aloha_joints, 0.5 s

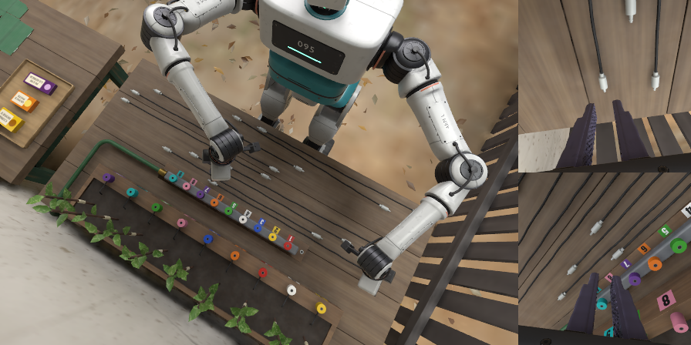R joints 112 11 -113 82 -77 88 -59, 507 -100 172, 8 -28 -96, 83 55 -9, 18. L joints 83 54 -90 73 -116 93 -70, 536 509 90, 0 42 -91, -100 0 0, 24. Torso joints 335. Base. Camera 632 154 1040, -20 -13 -97, -50 86 -2
[1.457, 0.938, -1.568, 1.273, -2.022, 1.615, -1.220, 0.19, 1.947, 0.194, -1.973, 1.434, -1.346, 1.539, -1.024, 0.14, 0.335, 0.000, 0.000, 0.000]

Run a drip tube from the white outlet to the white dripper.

[1.434, 0.935, -1.573, 1.269, -2.027, 1.591, -1.209, 0.19, 1.858, 0.072, -2.080, 1.272, -1.357, 1.525, -0.714, 0.14, 0.335, 0.000, 0.000, 0.000]
